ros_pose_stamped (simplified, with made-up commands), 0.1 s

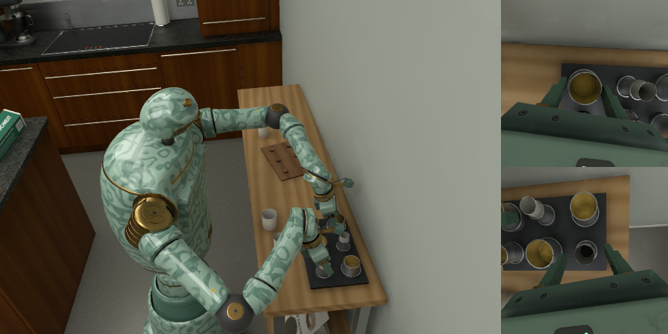R 540 -146 74, 34 13 -93, 35 -94 0, 70. L 592 52 50, 35 0 -94, 0 -100 0, 64. Base. Camera 453 -898 1028, -12 78 -62, 99 10 -6
right_pose: {position: {x: 0.5403, y: -0.1459, z: 0.0743}, orientation: {x: -0.967, y: -0.175, z: -0.184, w: 0.035}}
right_gripper: {position: 0.0704}
left_pose: {position: {x: 0.5922, y: 0.0518, z: 0.0496}, orientation: {x: -0.984, y: 0.001, z: -0.178, w: 0.002}}
left_gripper: {position: 0.0638}
base: {forward: 0.0000, left: 0.0000, turn_left: 0.000}

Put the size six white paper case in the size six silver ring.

right_pose: {position: {x: 0.5399, y: -0.1462, z: 0.0762}, orientation: {x: -0.967, y: -0.175, z: -0.184, w: 0.035}}
left_pose: {position: {x: 0.5924, y: 0.0517, z: 0.0519}, orientation: {x: -0.984, y: 0.001, z: -0.178, w: 0.003}}
left_gripper: {position: 0.0688}
